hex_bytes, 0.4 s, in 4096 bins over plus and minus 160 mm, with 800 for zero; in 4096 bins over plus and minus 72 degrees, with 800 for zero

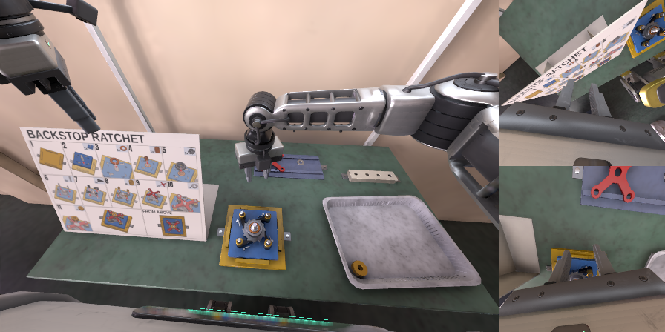R 23 391 291, 0 100 -1, 96 0 27, 41. L -282 170 248, 0 100 0, 63 0 -78, 30. Base. Head 4 50. Camera 501, 0 77 64, 100 0 0

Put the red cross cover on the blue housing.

B5AAD083F80280490A8D0800800800800800800BB1800800800800800
